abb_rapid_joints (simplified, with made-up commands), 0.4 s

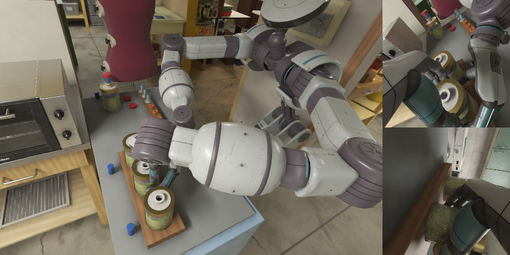R joints 118 6 -104 95 -164 37 -168, 753 352 76, 86 18 -48, -20 98 0, 79, tips 21 8 153, 33 108 154, 9 107 155. L joints 128 63 -96 88 122 -66 -54, 758 352 148, 1 0 -100, -30 95 -1, 78, tips 23 -8 154, 34 -106 155, 9 -107 154. Torso joints 395. Camera 783 772 673, -27 -71 -64, -96 27 11
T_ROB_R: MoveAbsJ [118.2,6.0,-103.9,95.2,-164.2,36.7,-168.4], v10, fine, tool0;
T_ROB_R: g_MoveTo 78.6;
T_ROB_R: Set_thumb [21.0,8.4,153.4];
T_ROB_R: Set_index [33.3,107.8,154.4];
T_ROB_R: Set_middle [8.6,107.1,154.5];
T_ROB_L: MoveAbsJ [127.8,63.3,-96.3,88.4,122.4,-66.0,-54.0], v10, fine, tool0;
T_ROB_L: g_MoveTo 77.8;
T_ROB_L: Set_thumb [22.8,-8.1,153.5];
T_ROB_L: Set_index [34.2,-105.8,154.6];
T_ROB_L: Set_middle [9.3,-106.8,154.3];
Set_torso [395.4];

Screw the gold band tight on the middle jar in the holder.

T_ROB_R: MoveAbsJ [118.3,6.0,-104.0,95.3,-164.2,36.6,-168.5], v10, fine, tool0;
T_ROB_R: g_MoveTo 64.0;
T_ROB_R: Set_thumb [21.9,39.2,150.5];
T_ROB_R: Set_index [32.4,92.5,153.7];
T_ROB_R: Set_middle [8.3,91.8,152.4];
T_ROB_L: MoveAbsJ [127.8,62.1,-96.4,86.7,124.0,-68.6,-58.1], v20, fine, tool0;
T_ROB_L: g_MoveTo 63.3;
T_ROB_L: Set_thumb [23.6,-43.1,149.4];
T_ROB_L: Set_index [32.6,-88.2,153.6];
T_ROB_L: Set_middle [8.9,-90.4,151.5];
